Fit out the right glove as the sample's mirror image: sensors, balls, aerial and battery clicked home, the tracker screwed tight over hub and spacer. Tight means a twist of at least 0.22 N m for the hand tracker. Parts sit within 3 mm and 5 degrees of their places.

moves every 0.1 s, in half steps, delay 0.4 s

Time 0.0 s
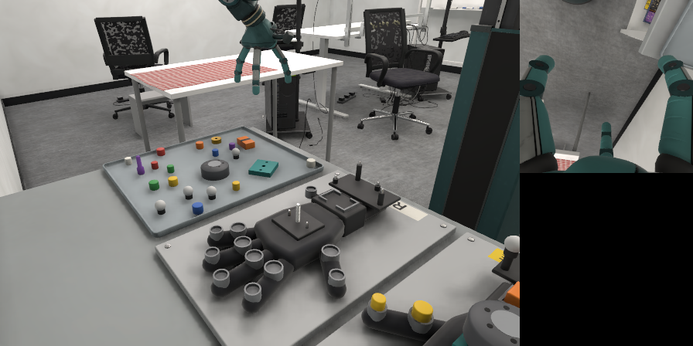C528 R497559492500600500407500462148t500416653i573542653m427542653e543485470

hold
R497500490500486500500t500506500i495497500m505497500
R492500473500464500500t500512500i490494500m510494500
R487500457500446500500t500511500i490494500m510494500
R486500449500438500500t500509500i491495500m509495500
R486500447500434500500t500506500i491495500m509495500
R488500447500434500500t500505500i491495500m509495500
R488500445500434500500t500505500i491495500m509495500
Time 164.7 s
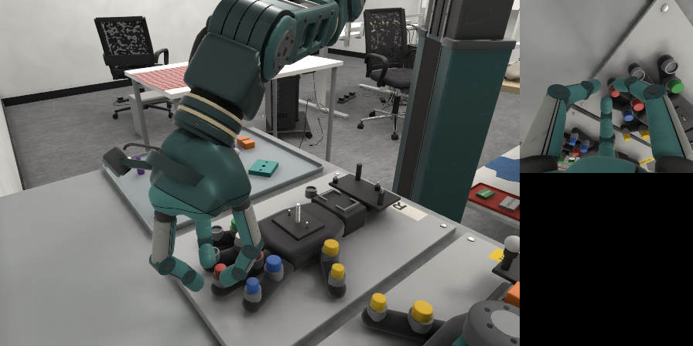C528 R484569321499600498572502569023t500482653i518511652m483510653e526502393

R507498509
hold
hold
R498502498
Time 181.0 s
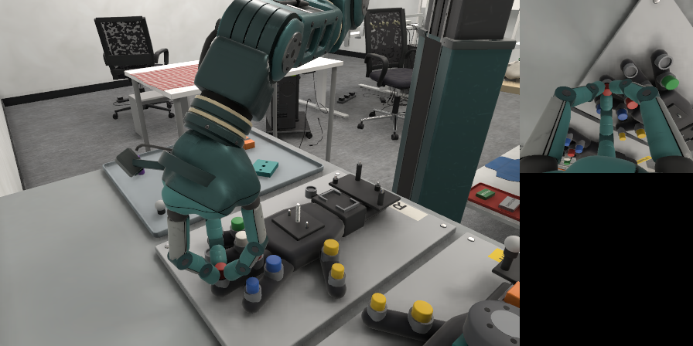C528 R486571323500600500572500569008t500489652i511507652m489506652e527505395

hold
R498488500
R500478502t500515492i481488488m516491489
R500484502
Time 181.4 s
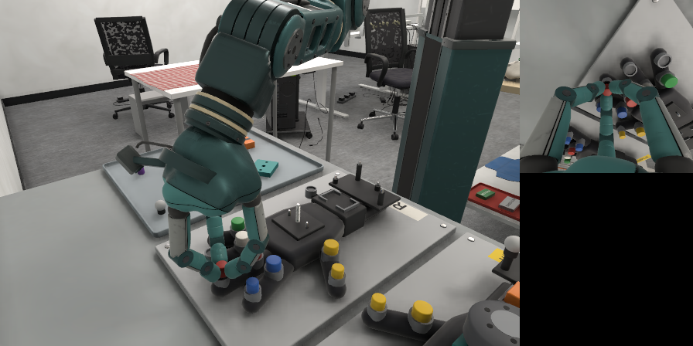C528 R487570323500600500572500569008t500489652i511506652m489506652e527505395

hold
R500500500
Ri482489488m515491490
hold
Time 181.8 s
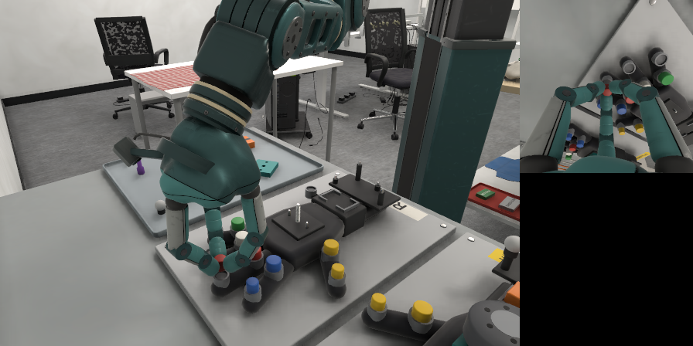C528 R486567323500600500572500569008t500489652i511506652m489506652e527506395

R498508500
R496516500
R496516500
R498512500i482488489m515491491
R500510500
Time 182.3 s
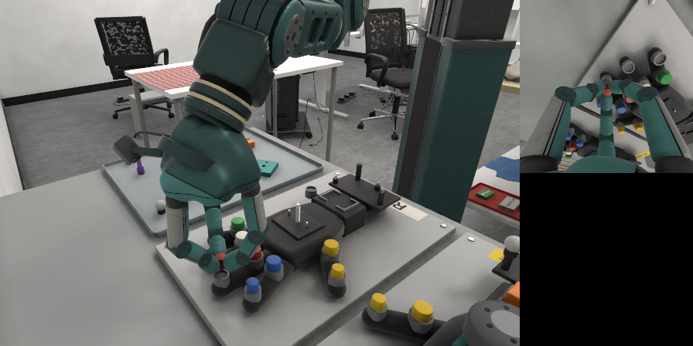C528 R487567323501600500572500569008t500489652i511507652m489506651e527506395

R500508500
R500504500i482488489
Rt500516492i480487487m518490489
Rt500518490i478486485m520489487
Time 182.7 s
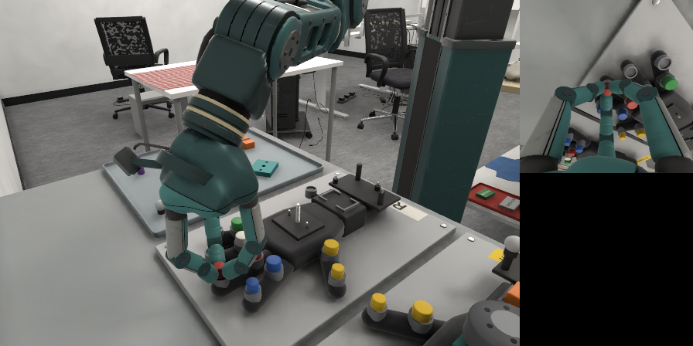C528 R486570323501600500572500569008t500489652i511507652m489506651e527505395

Rt500520489i475484483m522488485
Rt500515492i481488488m517490489
Rt500505498i493496497m506497497
Rt500499500i501500500m499500500
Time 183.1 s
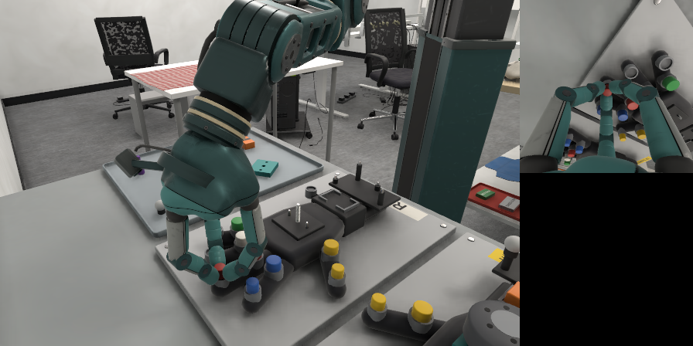C528 R486571323500600500572500569008t500489652i511507653m489506652e527505395

Rt500499500i501501500m499501500
Rt500498500i501501500m499501500
Rt500498500i502501500m498501500
Rt500496500i503502500m497502500
Ri503502499
R500500500t500497500m499501500
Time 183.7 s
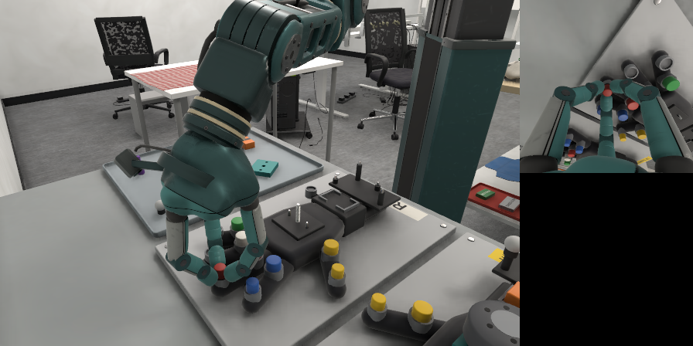C528 R486571323500600500572500569011t500488653i513507653m488507652e527505395

Ri500500499
R500496500
R502480500i499500500
R504468500
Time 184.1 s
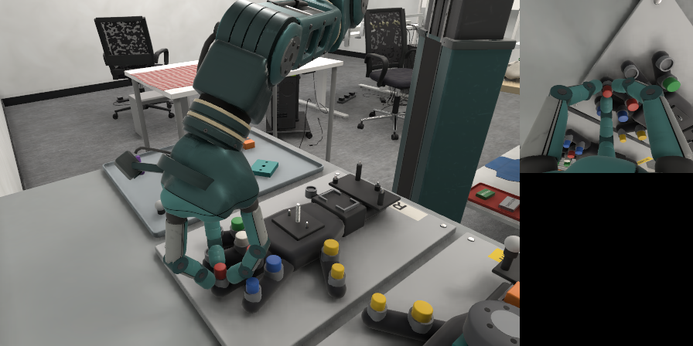C528 R486571323500600500572500569018t500484653i516509653m485509652e527505395

R504474500
hold
hold
hold
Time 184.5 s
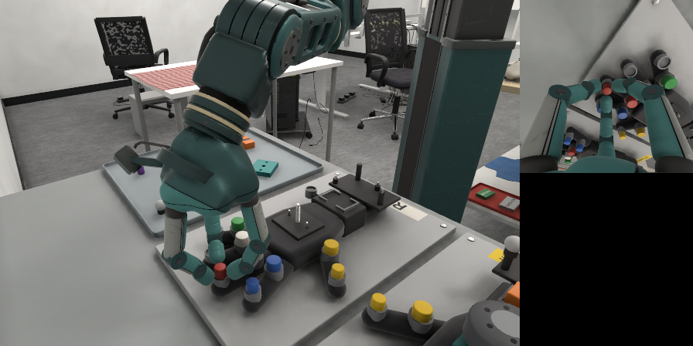C528 R486569323500600500573500569019t500482653i516509652m485509652e527505395

R498500500t500504499i498499500m501499500
Rt500506499i496498500m503498500
Rt500506500
Rt500504500i496498500m503498500
Rt500504500i496498500m504498500
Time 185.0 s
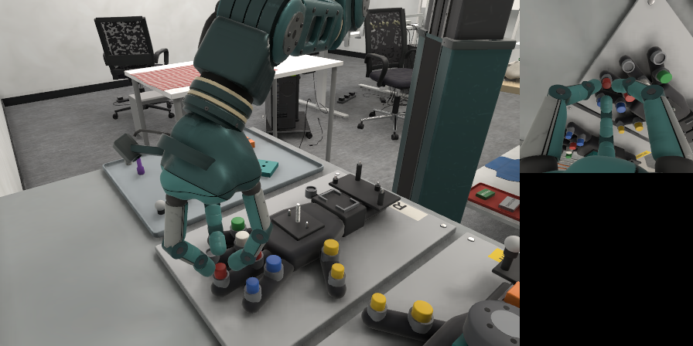C528 R487567323501600500572500569019t500482653i516509652m485509652e528506395

Rt500505500i496498500
Rt500505500i496498500m504498500
Rt500504500i496498500m504498500
Ri496497500m504498500
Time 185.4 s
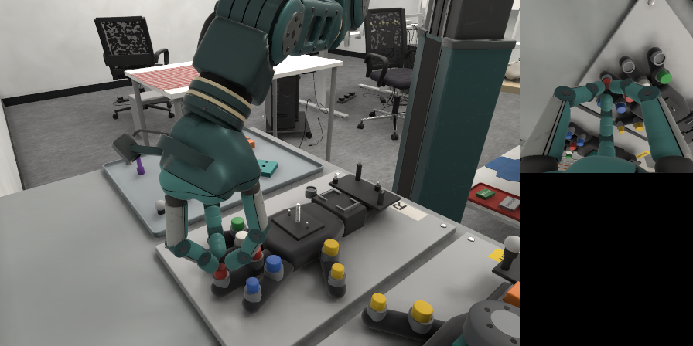C528 R486566323501600500572500569010t500489652i512507652m488507652e527506395

R500502500i495497500m505497500
R500508502t500503498i497498498m502499498
R500514502t500506497i494496496m506497497
R502520504
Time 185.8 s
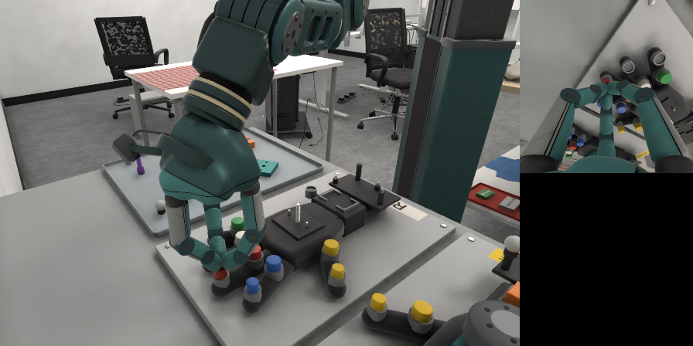C528 R486567323501600500572500569002t500493653i509505653m491505652e527506395

R504526506t500510496i489494494m510494495
R506534506502500500500i488493494m511494494
R508542507t500511495i487493493m512493493
R509548509t500512494i486492492m513493492
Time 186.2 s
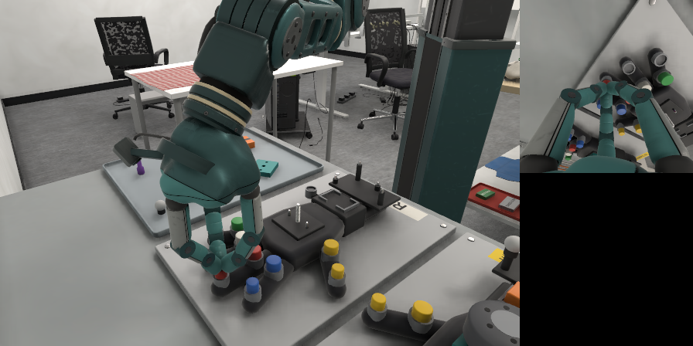C528 R486568323500600500572500569000t500493653i507504653m492504653e527506395

Rt500513493i485491491m514492491
R507548509
Rt500514493i483490490m516491490
Rt500515492i482490489m517490489
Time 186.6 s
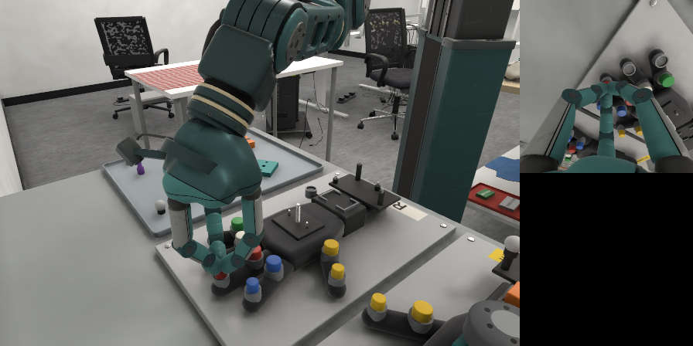C528 R486568324499600498572502569000t500494653i507504653m493504653e528506395

Ri481489488m518490488
R507552509t500516491i480488487m519489487
R509554509t500517490i479488486m520489486
Rt500518490i478487485m521488485
R509556509t500519489i477487484
Ri476486483m523487483
Rt500520488i475486482
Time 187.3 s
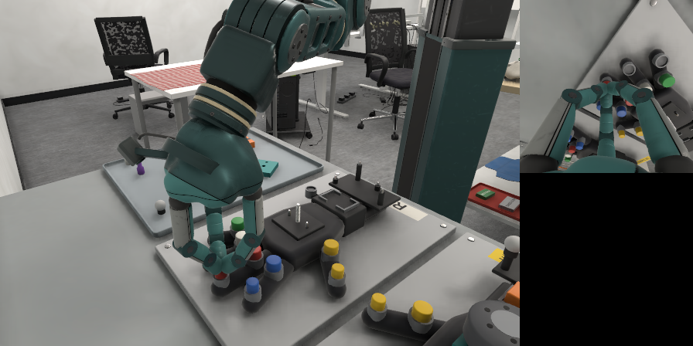C528 R486568324498600498572503569000t500495653i507504653m493504653e528506395

Rt500521487i474485481m524486481
R509558511t500522486i473485480m525485480
R509562513i473484479m526485479
Rt500523485i472484478m527484478
Rt500524485i471483477
Rt500525484i470483476m529483476
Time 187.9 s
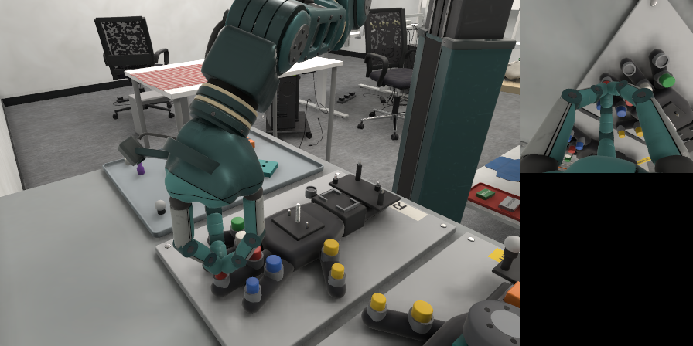C528 R486568324498600497572504569000t500495653i507504653m493504653e528506395

Rt500526483i469482475m529483475
R509558513i468482473m530483474
R506540506t500527482m531482473
R502518502t500528481i467481471m532482472
R500504500t500528480i466480470m533481470
R500492500
